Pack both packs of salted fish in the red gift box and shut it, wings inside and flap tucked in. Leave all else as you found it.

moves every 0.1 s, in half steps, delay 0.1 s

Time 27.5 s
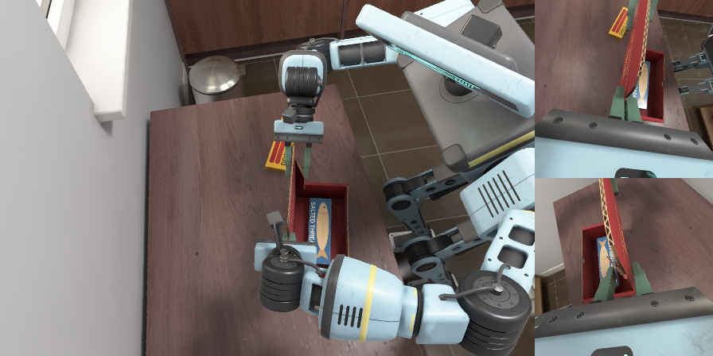C556 R507707392492568427400499509022e523709497 L502704353508569572599500490003e574663298

hold
hold
L500500500500500500516
hold
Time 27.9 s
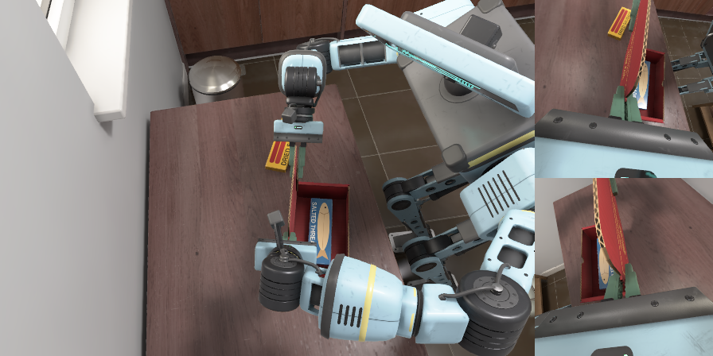C556 R507707392493568427400499509006e523709497 L503704354509569572599500488003e574663298

hold
hold
L499498498
L499490488
L498478476
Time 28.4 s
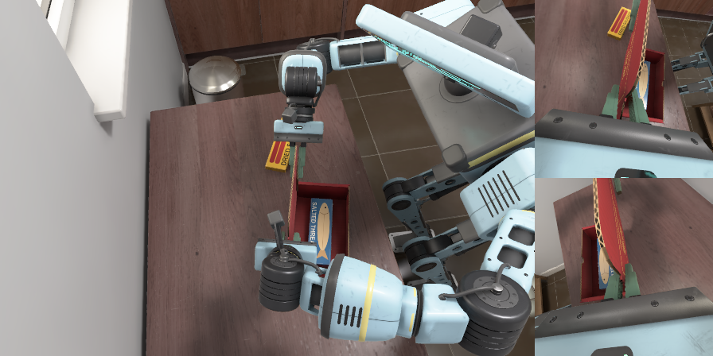C556 R507707392493568427400499509006e524709497 L503704353509569572599500488019e574663298

L496460455
L490448442501498502526
L468460444
L446482455
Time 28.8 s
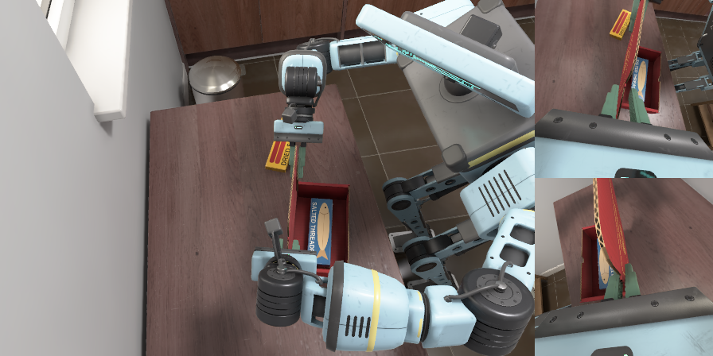C556 R507707392493568427400499509006e524709497 L501696344508568573599501489027e574661299

L443512468
L460548482
L481570491
L503566495
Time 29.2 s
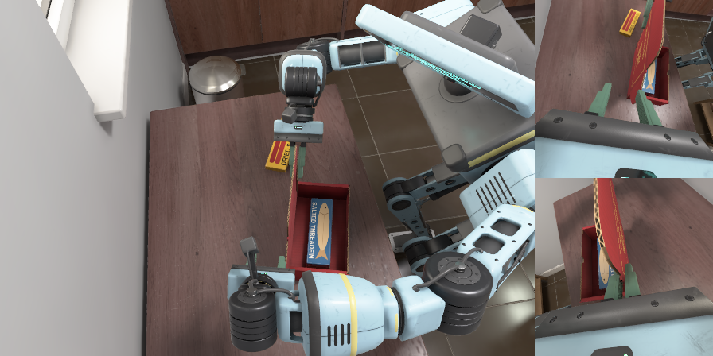C556 R507707392492568427400499509006e523709497 L491698337508568573599501489045e563665307

L522546498
L540524502
L549508512
L551504526
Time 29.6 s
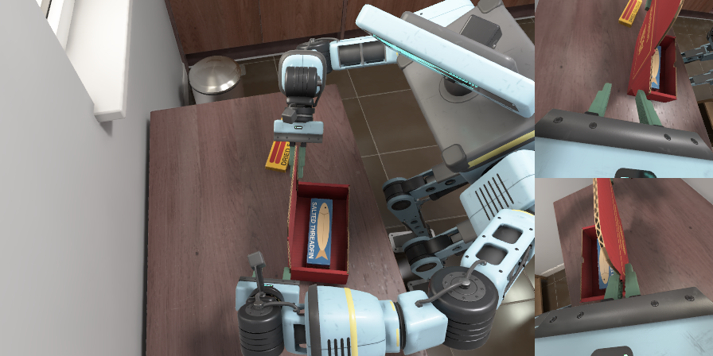C556 R507707392493568427400499509006e524709497 L493708336507568573599501489044e568668301

L542502538
L530502548
L517502553
L502500551
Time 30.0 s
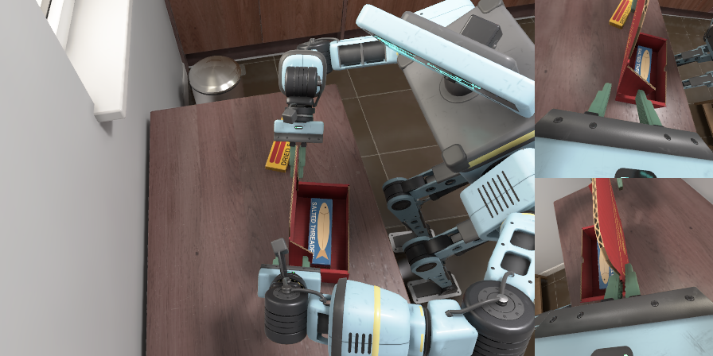C556 R507707392493568427400499509006e524709497 L504709344507568573599501489044e577665295

L494498545e486502508
L492500531e486502508
L492500517e489500507
hold
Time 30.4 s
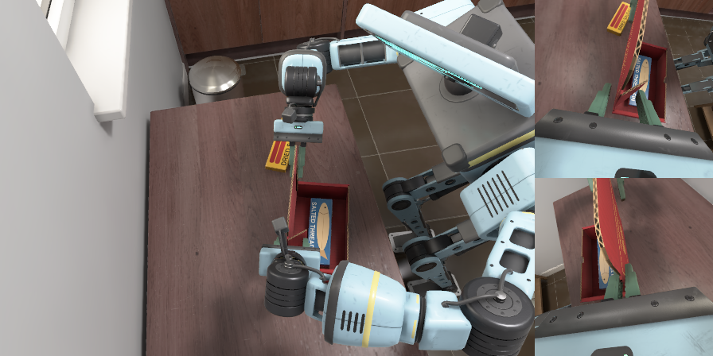C556 R507707392492568427400499509006e524709497 L504709353508569572599501489045e575665297

hold
L500500500502500499462
hold
L500500500500500500500
